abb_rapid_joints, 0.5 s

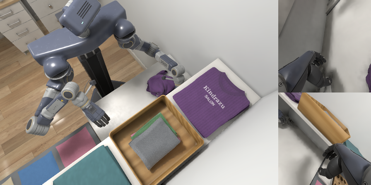R joints 54 80 -52 133 67 -99 50, 396 -152 374, 17 4 -98, 95 26 17, 40, tips 15 20 124, 21 75 125, 4 74 125, -13 75 122, -27 77 109. L joints 74 42 -67 92 55 -66 -56, 530 352 138, 30 26 -92, -68 73 -1, 56, tips 15 -12 124, 21 -82 125, 4 -82 125, -12 -83 122, -27 -84 109. Torso joints 600. Base. Camera 689 -119 1286, -30 21 -93, 58 81 0
T_ROB_R: MoveAbsJ [54.0,79.6,-51.6,133.4,67.3,-98.8,50.0], vmax, fine, tool0;
T_ROB_R: g_MoveTo 39.8;
T_ROB_R: Set_thumb [15.1,19.6,124.5];
T_ROB_R: Set_index [20.8,74.5,125.1];
T_ROB_R: Set_middle [4.2,74.2,125.1];
T_ROB_R: Set_ring [-12.6,75.4,122.0];
T_ROB_R: Set_little [-27.3,77.2,108.8];
T_ROB_L: MoveAbsJ [73.9,42.0,-67.1,92.0,54.7,-65.6,-55.8], vmax, fine, tool0;
T_ROB_L: g_MoveTo 55.5;
T_ROB_L: Set_thumb [15.2,-11.6,124.2];
T_ROB_L: Set_index [21.0,-82.3,125.5];
T_ROB_L: Set_middle [4.0,-82.0,125.3];
T_ROB_L: Set_ring [-12.4,-82.6,121.9];
T_ROB_L: Set_little [-27.5,-84.2,109.3];
Set_torso [600.4];
Set_base [0.0,0.0,0.0];

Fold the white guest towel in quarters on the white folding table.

T_ROB_R: MoveAbsJ [54.1,79.5,-51.6,133.5,67.3,-98.8,50.0], vmax, fine, tool0;
T_ROB_R: g_MoveTo 39.7;
T_ROB_R: Set_thumb [14.7,19.6,123.8];
T_ROB_R: Set_index [20.8,74.7,125.2];
T_ROB_R: Set_middle [4.2,73.9,124.8];
T_ROB_R: Set_ring [-12.6,75.2,122.0];
T_ROB_R: Set_little [-27.3,77.1,108.8];
T_ROB_L: MoveAbsJ [62.9,48.9,-62.8,69.2,62.9,-56.1,-68.3], vmax, fine, tool0;
T_ROB_L: g_MoveTo 55.1;
T_ROB_L: Set_thumb [15.1,-11.9,124.3];
T_ROB_L: Set_index [21.1,-82.9,125.5];
T_ROB_L: Set_middle [3.9,-81.8,125.2];
T_ROB_L: Set_ring [-12.4,-82.4,121.9];
Set_base [0.1,0.0,0.0];
